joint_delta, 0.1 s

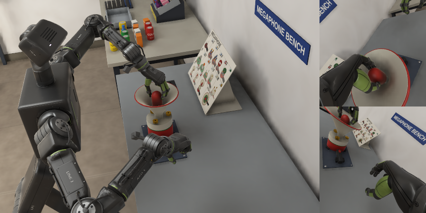R joints 42 69 -39 121 81 -53 -2, 451 -219 203, 14 15 -98, 69 69 21, 44, tips 15 17 124, 24 76 125, 7 77 125, -10 40 66, -21 39 59. L joints 111 58 -109 126 73 -53 46, 438 152 226, -1 -2 -100, -87 50 -1, 41, tips 16 -16 124, 24 -73 125, 6 -72 125, -10 -43 56, -22 -42 51. Torso joints 457. Base. Camera 287 -1204 1163, 9 80 -59, 98 -18 -8

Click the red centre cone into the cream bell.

R500500500499500500500501t500500500m500500500r500500500l500500499 L494499498500491503504485t501476495i499514497m500511496r500500500l500500500
